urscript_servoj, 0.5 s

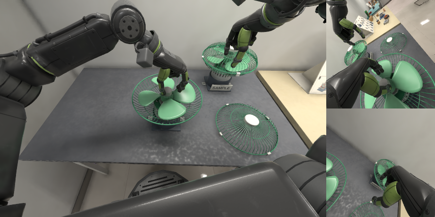R joints 140 72 -106 122 -94 91 -120, 403 -318 271, 1 0 -100, 98 -22 1, 37, tips 15 11 124, 15 83 126, 6 44 74, -10 40 66, -22 39 59. L joints 95 13 -75 97 100 -69 -4, 377 -115 196, -1 1 -100, -1 100 1, 42, tips 25 -16 125, 24 -72 125, 7 -73 125, -10 -40 66, -22 -40 59. Torso joints 279. Base. Camera 91 -19 480, 59 -13 -80, -22 -98 0
servoj([2.4445, 1.2589, -1.8491, 2.1333, -1.6322, 1.5895, -2.1007]) # right
rq_move(156) # right
set_thumb([0.015, 0.011, 0.124]) # right
set_index([0.015, 0.083, 0.126]) # right
set_middle([0.006, 0.044, 0.074]) # right
set_ring([-0.010, 0.040, 0.066]) # right
set_little([-0.022, 0.039, 0.059]) # right
servoj([1.6575, 0.2202, -1.3010, 1.6886, 1.7390, -1.2074, -0.0641]) # left
rq_move(144) # left
set_thumb([0.025, -0.016, 0.125]) # left
set_index([0.024, -0.072, 0.125]) # left
set_middle([0.007, -0.073, 0.125]) # left
set_ring([-0.010, -0.040, 0.066]) # left
set_little([-0.022, -0.040, 0.059]) # left
set_torso([0.279])
set_base([0.000, 0.000, 0.0000])

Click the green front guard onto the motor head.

servoj([2.4495, 1.2626, -1.8461, 2.1403, -1.6294, 1.5945, -2.0981]) # right
rq_move(157) # right
set_ring([-0.010, 0.040, 0.065]) # right
set_little([-0.021, 0.039, 0.060]) # right
servoj([1.6456, 0.2985, -1.2756, 1.8304, 1.7190, -1.2111, 0.0038]) # left
rq_move(156) # left
set_thumb([0.015, -0.021, 0.124]) # left
set_index([0.024, -0.073, 0.125]) # left
set_middle([0.007, -0.072, 0.125]) # left
set_ring([-0.010, -0.041, 0.066]) # left
set_base([0.000, 0.000, -0.0005])
